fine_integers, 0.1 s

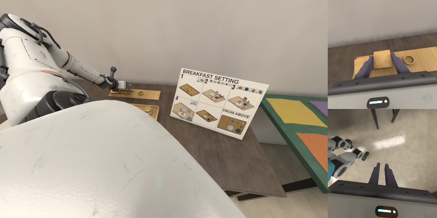R 289 -391 1009, 0 0 -100, 44 -90 0, 18. L 288 807 887, 51 57 -64, 75 -67 0, 66. Base. Head 54 46. Camera 117 66 1368, 41 57 -72, 81 -58 0
28876,-39122,100910,30554,7163,-73,1827,28763,80674,88721,-23424,-10480,-11021,6614,0,0,0,9495,8006

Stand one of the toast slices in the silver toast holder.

28877,-39122,100907,30560,7167,-72,1827,28177,79925,90174,-23997,-10725,-10218,6563,-1,1,-4,9492,8006
